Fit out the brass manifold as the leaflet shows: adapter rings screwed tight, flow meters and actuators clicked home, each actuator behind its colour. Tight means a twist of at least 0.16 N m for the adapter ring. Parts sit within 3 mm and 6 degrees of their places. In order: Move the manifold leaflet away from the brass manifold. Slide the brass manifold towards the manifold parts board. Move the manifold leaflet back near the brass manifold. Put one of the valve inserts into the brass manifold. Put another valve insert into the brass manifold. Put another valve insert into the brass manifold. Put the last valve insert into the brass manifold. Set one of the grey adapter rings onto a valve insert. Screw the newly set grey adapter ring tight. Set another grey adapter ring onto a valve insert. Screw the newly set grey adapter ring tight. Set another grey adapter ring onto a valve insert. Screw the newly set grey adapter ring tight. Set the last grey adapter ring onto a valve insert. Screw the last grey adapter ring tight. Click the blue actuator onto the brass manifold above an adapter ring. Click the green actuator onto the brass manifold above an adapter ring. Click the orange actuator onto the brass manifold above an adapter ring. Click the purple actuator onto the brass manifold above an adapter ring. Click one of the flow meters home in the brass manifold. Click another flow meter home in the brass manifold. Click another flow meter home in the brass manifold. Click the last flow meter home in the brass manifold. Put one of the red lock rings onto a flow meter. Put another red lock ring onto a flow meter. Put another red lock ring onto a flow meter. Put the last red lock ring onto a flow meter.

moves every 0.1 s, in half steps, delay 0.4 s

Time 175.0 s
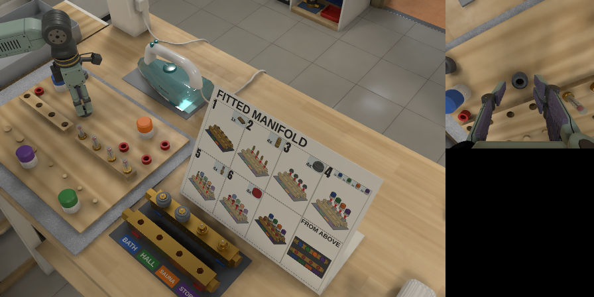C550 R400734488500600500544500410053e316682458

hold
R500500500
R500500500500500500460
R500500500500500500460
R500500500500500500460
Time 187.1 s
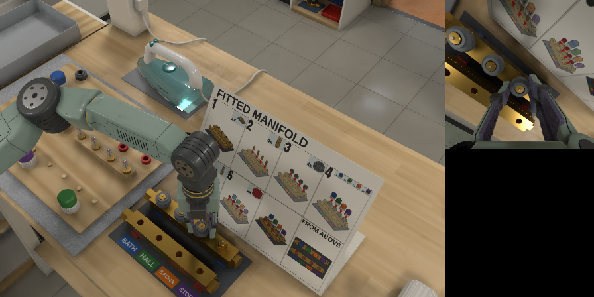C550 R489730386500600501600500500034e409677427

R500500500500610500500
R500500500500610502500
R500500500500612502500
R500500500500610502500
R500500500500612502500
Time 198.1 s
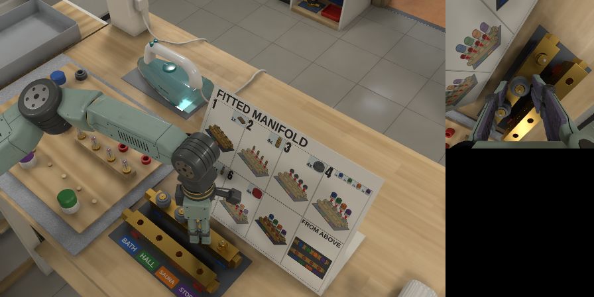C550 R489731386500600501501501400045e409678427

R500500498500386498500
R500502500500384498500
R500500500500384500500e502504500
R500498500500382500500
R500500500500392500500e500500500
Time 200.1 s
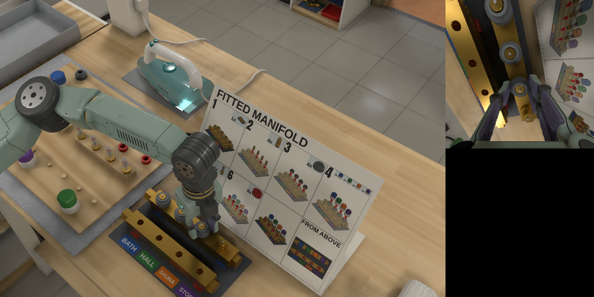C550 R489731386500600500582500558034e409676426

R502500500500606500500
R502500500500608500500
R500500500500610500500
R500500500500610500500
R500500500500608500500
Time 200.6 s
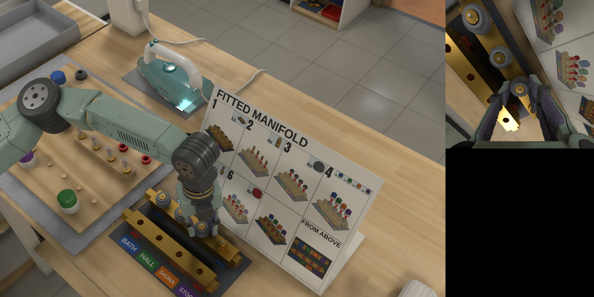C550 R489731386499600500597500523034e409677427

R500500500500610500500
R500500500500608500500
R500500500500610502500
R500500500500608502500
R500500500500610502500
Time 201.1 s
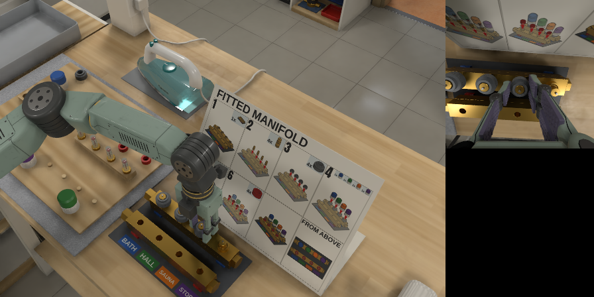C550 R489731386500600501574500433034e410681428

R500500500500608500500
R500500500500608500500
R500500500500610500500
R500500500500608502500
R500500500500606500500
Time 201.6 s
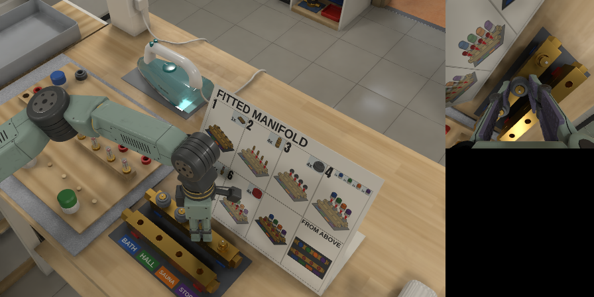C550 R489731386500600500488500401034e411685428

R498500500500608500500
R498500502500610500500
R500500502500608502500
R500500502502608502500e500492496
R500500502500606500500
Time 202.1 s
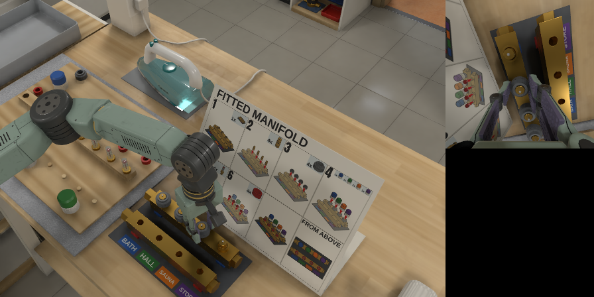C550 R489731386500600500411500454034e411688429

R500500502500582502500
R500500502502556500500
R500500502502542500500
R500500502502538502500
R500500502500538502500
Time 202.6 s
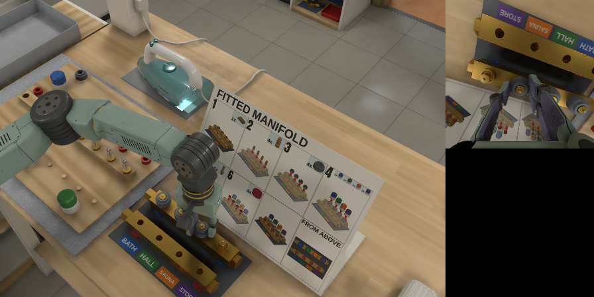C550 R489731385500600500410500544034e411688429

R500500500500500500500
hold
hold
hold
hold
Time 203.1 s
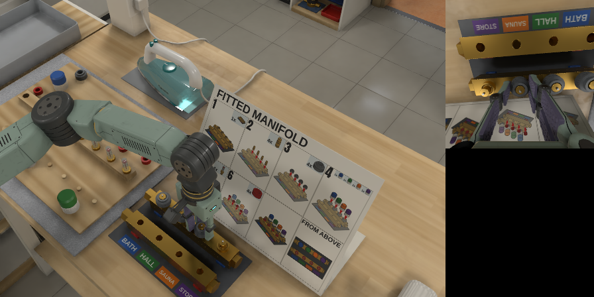C550 R489731385500600500431500573034e412689429

R500500500500502500500
R500500500500514500500
R500500500500528500500
R500500500500536500500
R500500500500534500500
R500500500500524500500
hold
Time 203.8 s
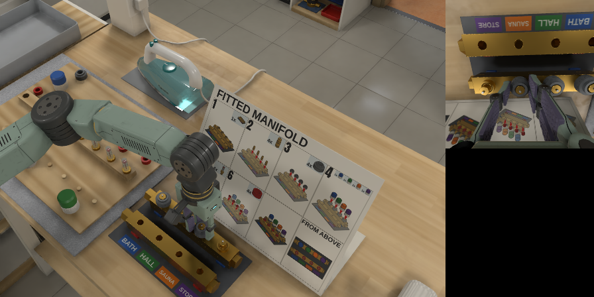C550 R489731385501600500428500569034e412689429

hold
R500500500502502500515
R500500500502502500512
hold
hold
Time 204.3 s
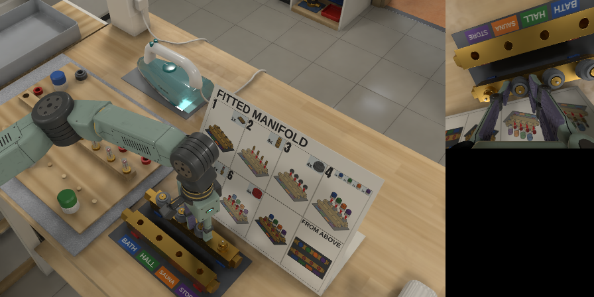C550 R489731385501600500445501583034e412690429

R500496500
R500476500
R498454502498498500507
R490444512500492500500
R480450528500484500500
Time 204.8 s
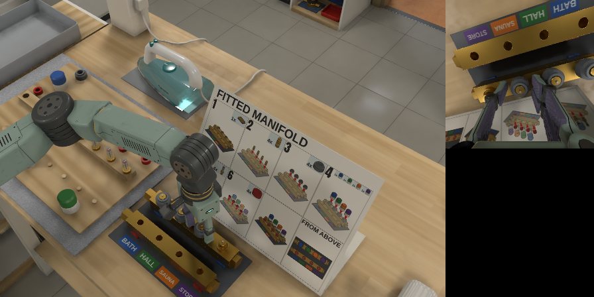C550 R489731385501600501445500584046e412690429

R462462556500468500500
R444474580500454502500
R434484592500448502500
R432490594498448500500
R432494594498450500500
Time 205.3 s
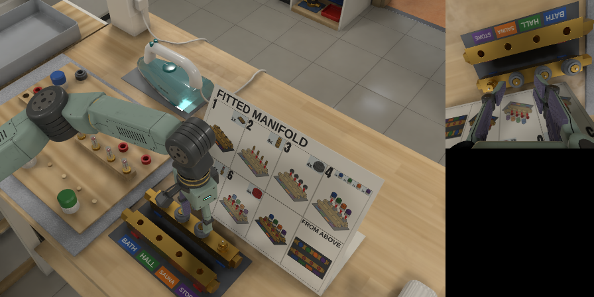C550 R487721388501600500441500581053e410685429

R432498596500452502500
R434500592500454502500
R432502594500454502500
R432502592500454502500e410480532
R430502596500454502500e406474526
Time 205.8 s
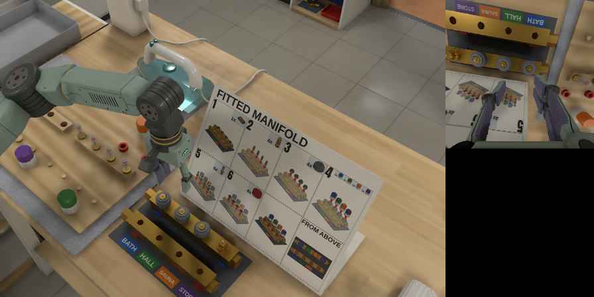C550 R471717411501600500413501548053e391682446

R430502596500454502500
R432504594500456500500
R434506592500456500500
R434506594500456500500
R434508594500456502500
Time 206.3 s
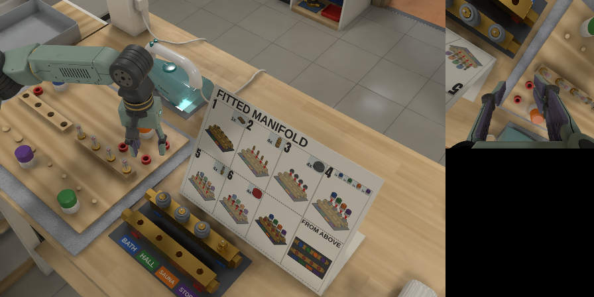C550 R454717435500600500400500509053e369679456

R432510596500454502500
R432510594500454502500
R432508592500454500500
R434508590502456500500
R432510594502456500500
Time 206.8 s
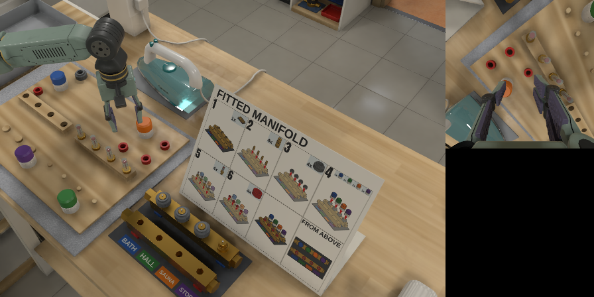C550 R437719459501600500405501470053e349680460

R432512594500454502500
R434514592500454502500
R434514592502454500500
R434514592502452500500
R432516594502450500500
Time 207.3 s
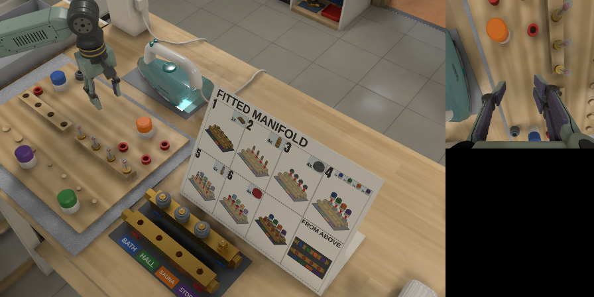C550 R420721483501600500424500435053e335681461

R434518592500448500500
R436520588502448500500
R442524582502450502500
R454526564502456502500
R470524542502466500500
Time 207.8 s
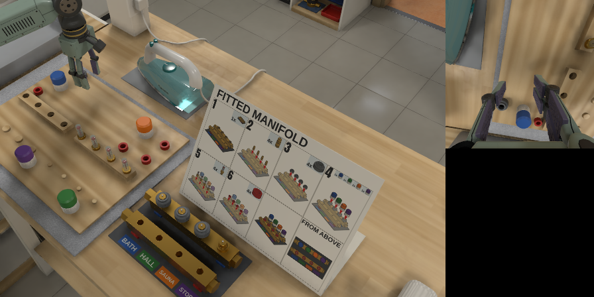C550 R403725508500600500458500409053e328683461

R486514520502482500500
hold
hold
R502500500
R502502500
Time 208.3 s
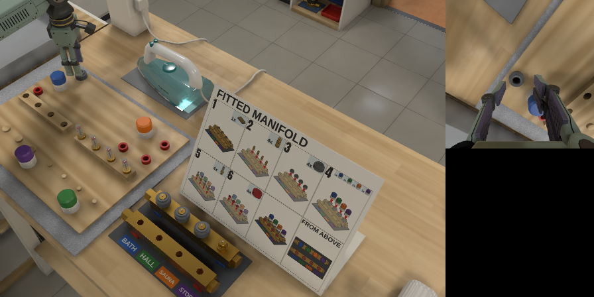C550 R390731526500600500498500400053e329686462

R506514502
R508526502
R506532500
R502530500
R500522500
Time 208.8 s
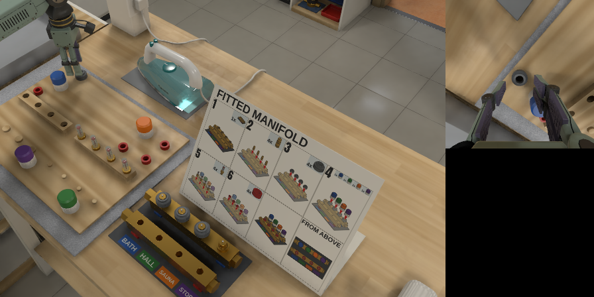C550 R390731527500600500501500400053e329686462

R500516500
R500508500
hold
hold
R500500500500500500460
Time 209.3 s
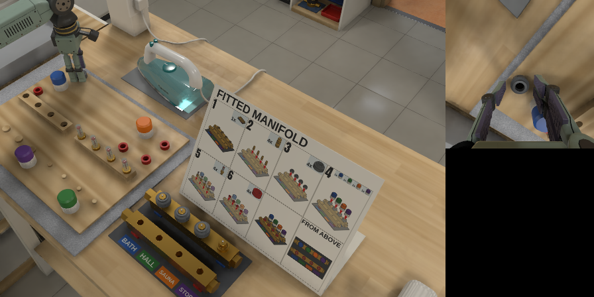C550 R391738527500600500501500400053e329690463

R500500500500500500460
R500500500500500500460
R500500500500500500460
R500500500500500500460
hold
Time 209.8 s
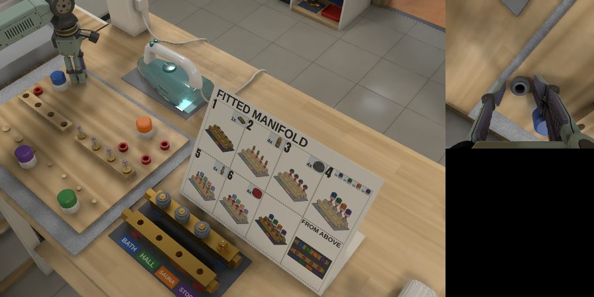C550 R391739527500600500501500400051e328690463

hold
hold
hold
hold
R502488498
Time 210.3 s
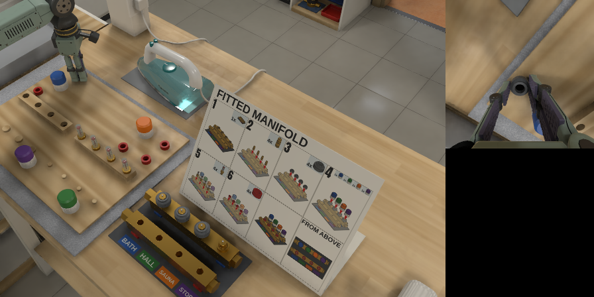C550 R391739527500600500501500400034e328690463

R504464494
R516442480500492500500
R532434456500480500500
R550436434500472500500
R558446422500468500500
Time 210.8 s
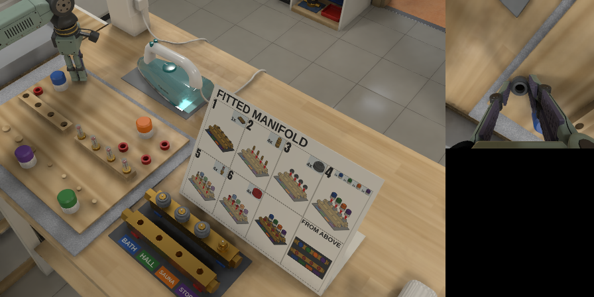C550 R391738527500600500501500400034e329690463

R564456414498468498500
R564466412498468500500
R568470410498468500500
R568474410498470500500
R568476410498470500500
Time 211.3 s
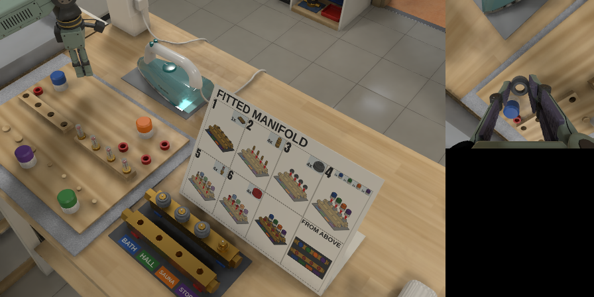C550 R401722513500600501521501402034e330681460

R568480410498470500500
R568482410500470498500
R568484408500470498500
R568484408500470500500e548496498
R570486406498470500500e556502500
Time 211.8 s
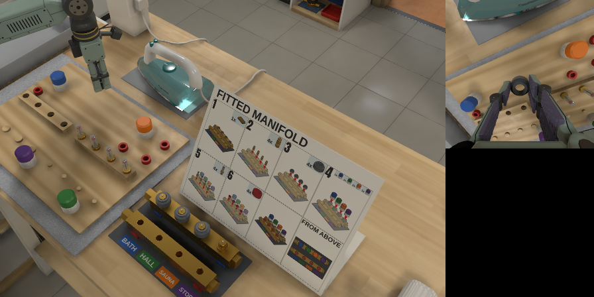C550 R418715489500600500547501412034e335674458

R570490410498470500500
R570490406498470500500e562494492
R568492410500470498500e566506494
R568494410500470498500e568502488
R570496408500470500500e572494480
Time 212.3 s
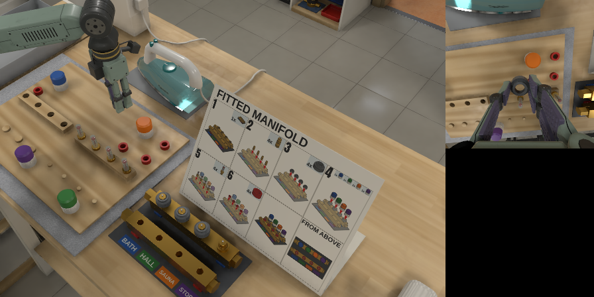C550 R436711465500600500569500427034e346670456

R568496408500470500500e578504480
R570498406500470500500e580510478
R570500408500470498500e578500468
R570500408500470498500
R568500406500470498500
